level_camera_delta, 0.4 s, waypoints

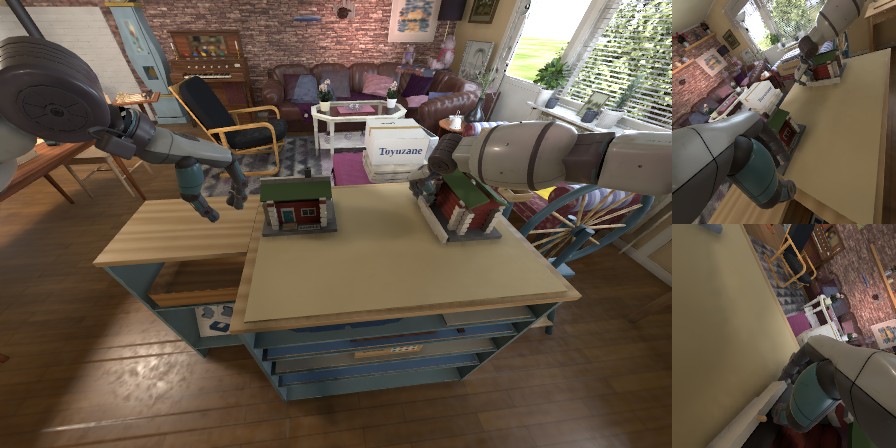R 336 511 713, 41 91 6, -41 12 90, 40, tips 21 33 153, 30 84 155, 3 103 158. L -224 284 366, 0 100 0, -57 0 -82, 31, tips 21 -32 153, 30 -83 155, 6 -83 155. Base. Head -6 42. Camera 1416, 0 67 74, 100 0 0

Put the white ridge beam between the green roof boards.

R504504460498500500489t500500500i500499500m504467490 L500499498500500500501t500501500i500500500m500500500
